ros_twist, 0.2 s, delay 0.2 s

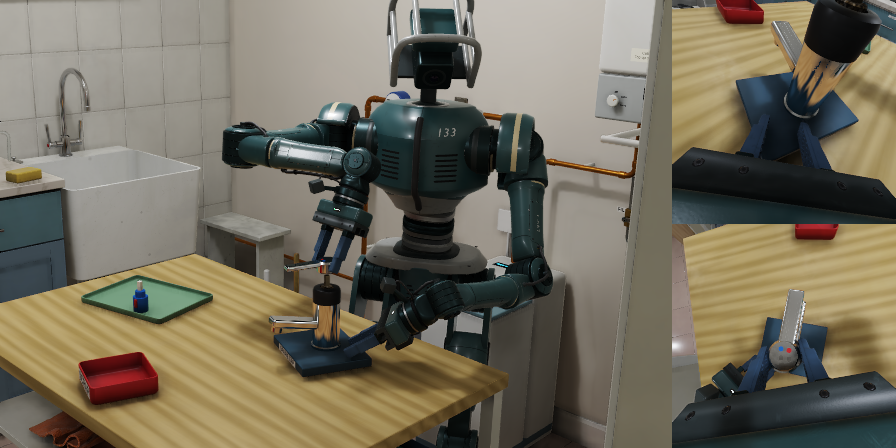R 507 -108 196, 41 -23 -88, -49 -87 0, 40. L 522 -44 36, 8 -84 -54, -100 -9 0, 40. Base. Camera 2095 343 753, -93 -25 -28, -27 96 2

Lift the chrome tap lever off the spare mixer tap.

right_twist: {linear: {x: -0.052, y: -0.131, z: -0.028}, angular: {x: 0.01, y: 0.03, z: 0.40}}
right_gripper: {position: 0.030}
left_twist: {linear: {x: 0.000, y: 0.000, z: 0.000}, angular: {x: 0.00, y: 0.00, z: 0.00}}
left_gripper: {position: 0.040}
cmd_vel: {linear: {x: 0.000, y: 0.000}, angular: {z: 0.00}}
